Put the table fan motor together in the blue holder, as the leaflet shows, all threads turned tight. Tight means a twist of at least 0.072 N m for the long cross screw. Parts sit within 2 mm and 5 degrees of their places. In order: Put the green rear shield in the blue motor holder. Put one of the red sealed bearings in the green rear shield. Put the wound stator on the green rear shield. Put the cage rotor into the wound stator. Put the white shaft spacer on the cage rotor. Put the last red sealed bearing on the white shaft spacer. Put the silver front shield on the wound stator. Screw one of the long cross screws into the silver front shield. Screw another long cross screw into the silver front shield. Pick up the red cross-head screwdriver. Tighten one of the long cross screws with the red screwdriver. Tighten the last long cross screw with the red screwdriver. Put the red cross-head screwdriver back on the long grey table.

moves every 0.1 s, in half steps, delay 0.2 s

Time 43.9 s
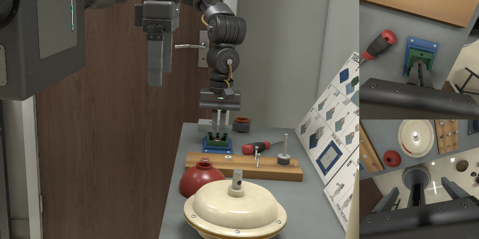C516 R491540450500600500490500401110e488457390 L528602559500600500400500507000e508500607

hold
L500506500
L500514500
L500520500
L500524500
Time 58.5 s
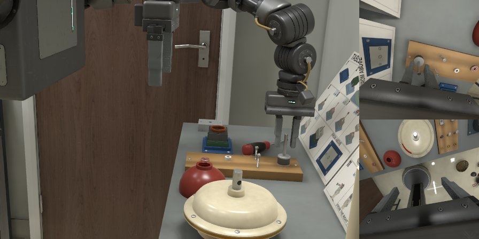C516 R491540450500600500490500401110e488457390 L565593518500600500400500506026e523499555

L500500500500500500474
hold
hold
hold
hold
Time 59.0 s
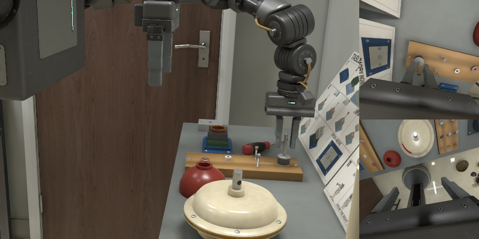C516 R491540450500600500490500401110e488457390 L565593518500600500400500506009e523499555

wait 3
L500482500
L498460501
L493432507e494448516
L481416518e490432534
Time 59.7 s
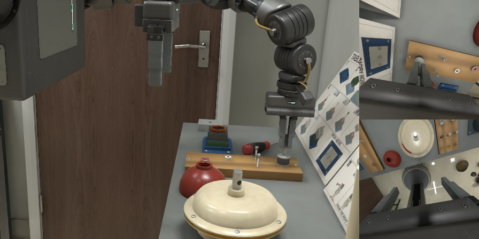C516 R491540450500600500490500401110e488457390 L566591518500600500400500506007e523497556

L458432544
L436462569
L424482584
L424486587
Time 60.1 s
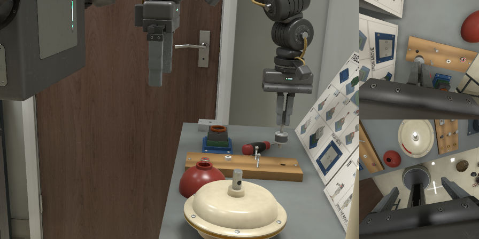C516 R491540450500600500490500401110e488457390 L560577523500600500400500506007e520486569

L423490585
L422492581
L423496578e456490594
L429500576
